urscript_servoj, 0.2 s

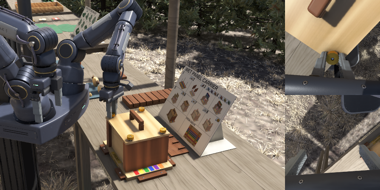R joints -15 -16 -28 116 -28 76 -7, 269 -372 1141, 0 0 -100, 0 100 0, 110. L joints 0 52 44 118 -63 58 -109, 334 9 954, 0 0 -100, -29 -96 0, 24. Torso joints 593. Base. Camera 800 -1221 1629, -24 88 -41, 96 27 2
servoj([-0.2569, -0.2860, -0.4957, 2.0165, -0.4921, 1.3258, -0.1178]) # right
rq_move(0) # right
servoj([0.0053, 0.8995, 0.7751, 2.0598, -1.1044, 1.0145, -1.8943]) # left
rq_move(199) # left
set_torso([0.593])
set_base([0.000, 0.000, 0.0000])

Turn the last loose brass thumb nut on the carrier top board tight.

servoj([-0.2572, -0.2871, -0.4943, 2.0144, -0.4919, 1.3292, -0.1176]) # right
servoj([-0.0166, 0.8823, 0.7449, 2.0596, -1.0817, 0.9920, -1.7074]) # left
rq_move(164) # left
set_base([0.000, 0.000, -0.0003])
